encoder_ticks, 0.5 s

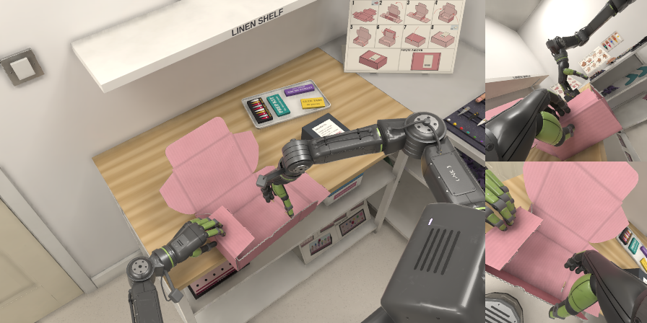R joints 96 28 -99 93 80 -73 66, 508 -71 878, -33 4 -94, 94 5 -33, 80, tips 15 -4 125, 21 90 125, 4 93 126, -12 93 122, -28 95 107. L joints 48 39 -47 68 136 -67 -87, 532 128 854, 7 -69 -72, -8 72 -69, 25, tips 15 -33 123, 21 -71 126, 3 -74 126, -13 -68 122, -27 -67 109. Torso joints 341. Base. Camera 3 340 1846, 55 -33 -77, -57 -82 -6
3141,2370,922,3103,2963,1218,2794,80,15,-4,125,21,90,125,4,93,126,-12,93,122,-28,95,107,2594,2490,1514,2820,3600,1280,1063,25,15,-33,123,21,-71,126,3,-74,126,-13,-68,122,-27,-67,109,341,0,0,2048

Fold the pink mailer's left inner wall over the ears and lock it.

3146,2424,978,3069,3005,1269,2764,60,15,9,124,21,83,126,4,84,125,-12,83,122,-27,86,109,2592,2493,1504,2819,3586,1283,1069,15,15,-27,124,21,-64,124,5,-60,124,-13,-68,121,-27,-70,109,341,0,0,2048
